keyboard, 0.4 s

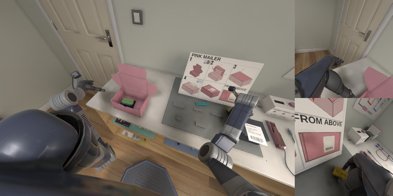R 564 563 340, -2 99 12, 99 0 17, 13, tips 15 26 124, 15 64 125, 7 43 71, -10 40 63, -21 39 57. L -309 415 442, 47 62 63, 80 0 -60, 96, tips 15 12 123, 21 -106 124, 4 -106 125, -13 -107 122, -28 -104 102. Base. Head 22 50. Camera 588, 0 77 64, 100 0 0

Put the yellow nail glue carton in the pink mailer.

R> r17 x13 thumb 0 1 0 middle 0 0 -3 ring 0 0 -3 little 1 0 -2
